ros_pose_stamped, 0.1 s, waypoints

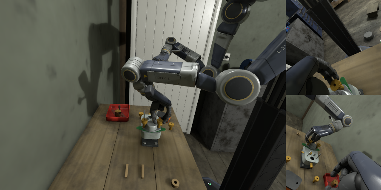R 396 -257 227, 16 27 -95, 48 82 31, 10, tips 15 29 125, 15 65 125, 6 43 74, -10 40 66, -21 39 59. L 429 37 115, 0 -1 -100, 97 23 0, 19, tips 16 -30 124, 24 -64 125, 6 -63 125, -11 -43 56, -22 -42 51. Base. Camera 534 518 430, -6 -92 -39, -100 4 6
right_pose: {position: {x: 0.3959, y: -0.2569, z: 0.2271}, orientation: {x: 0.257, y: 0.954, z: 0.150, w: 0.041}}
right_gripper: {position: 0.0105}
right_thumb: {thumb_x: 0.0151, thumb_y: 0.0289, thumb_z: 0.1246}
right_index: {index_x: 0.0150, index_y: 0.0653, index_z: 0.1250}
right_middle: {middle_x: 0.0063, middle_y: 0.0434, middle_z: 0.0738}
right_ring: {ring_x: -0.0097, ring_y: 0.0404, ring_z: 0.0662}
right_little: {little_x: -0.0211, little_y: 0.0389, little_z: 0.0594}
left_pose: {position: {x: 0.4287, y: 0.0366, z: 0.1150}, orientation: {x: 0.620, y: 0.785, z: -0.004, w: 0.004}}
left_gripper: {position: 0.0188}
left_thumb: {thumb_x: 0.0161, thumb_y: -0.0299, thumb_z: 0.1244}
left_index: {index_x: 0.0241, index_y: -0.0644, index_z: 0.1252}
left_middle: {middle_x: 0.0057, middle_y: -0.0630, middle_z: 0.1253}
left_ring: {ring_x: -0.0105, ring_y: -0.0427, ring_z: 0.0558}
left_little: {little_x: -0.0221, little_y: -0.0419, little_z: 0.0509}
base: {forward: 0.0000, left: 0.0000, turn_left: 0.000}

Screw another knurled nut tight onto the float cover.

right_pose: {position: {x: 0.3955, y: -0.2572, z: 0.2270}, orientation: {x: 0.257, y: 0.954, z: 0.150, w: 0.041}}
right_gripper: {position: 0.0108}
right_thumb: {thumb_x: 0.0152, thumb_y: 0.0279, thumb_z: 0.1246}
right_index: {index_x: 0.0145, index_y: 0.0657, index_z: 0.1259}
right_middle: {middle_x: 0.0062, middle_y: 0.0435, middle_z: 0.0740}
right_ring: {ring_x: -0.0097, ring_y: 0.0404, ring_z: 0.0663}
right_little: {little_x: -0.0210, little_y: 0.0382, little_z: 0.0586}
left_pose: {position: {x: 0.4286, y: 0.0369, z: 0.1144}, orientation: {x: 0.622, y: 0.783, z: 0.001, w: 0.001}}
left_gripper: {position: 0.0230}
left_thumb: {thumb_x: 0.0161, thumb_y: -0.0269, thumb_z: 0.1244}
left_index: {index_x: 0.0236, index_y: -0.0669, index_z: 0.1252}
left_middle: {middle_x: 0.0057, middle_y: -0.0655, middle_z: 0.1253}
left_ring: {ring_x: -0.0107, ring_y: -0.0430, ring_z: 0.0555}
left_little: {little_x: -0.0213, little_y: -0.0409, little_z: 0.0517}
base: {forward: 0.0001, left: 0.0002, turn_left: -0.001}
